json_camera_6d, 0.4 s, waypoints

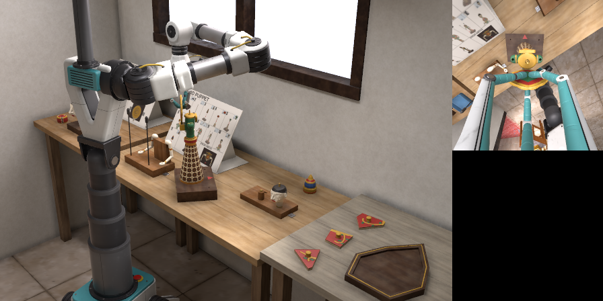R -171 -175 2152, 1 93 37, -37 35 -86, 6, tips 0 -8 199, 7 5 200, -10 5 199. Base. Camera 1104, 0 -91 -42
{"arm": {"position": [-0.171, -0.175, 2.152], "rotation": [0.930, 0.122, -0.346, -0.367, 0.347, -0.863], "gripper": 0.006, "thumb": [0.000, -0.008, 0.199], "index": [0.007, 0.005, 0.200], "middle": [-0.010, 0.005, 0.199]}, "base": [0.000, 0.000, 0.000]}

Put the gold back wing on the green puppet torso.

{"arm": {"position": [-0.172, -0.165, 2.157], "rotation": [0.930, 0.123, -0.346, -0.367, 0.347, -0.863], "gripper": 0.000, "thumb": [0.000, -0.004, 0.198], "index": [0.002, 0.006, 0.199], "middle": [0.000, -0.002, 0.194]}, "base": [0.000, 0.000, 0.000]}
